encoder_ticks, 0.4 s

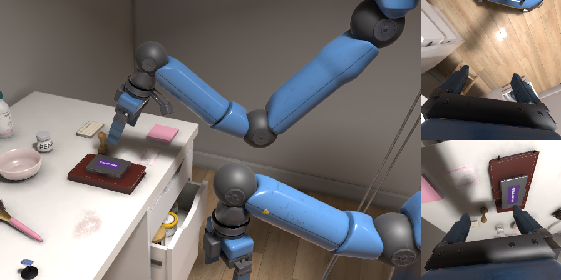R joints 29 33 96 -6 -108 13, 575 -511 108, 26 -25 -93, 70 71 0, 94. L joints -30 31 84 0 -115 30, 531 -45 17, 0 0 -100, 0 100 0, 94. Torso joints 532. Camera 889 472 700, -43 -74 -51, -88 47 6
2374,2420,3141,1980,818,2198,94,1707,2397,3009,2048,739,2390,94,532

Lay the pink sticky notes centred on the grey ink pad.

2488,2357,3248,2014,797,2104,94,1707,2397,3010,2048,738,2390,94,532
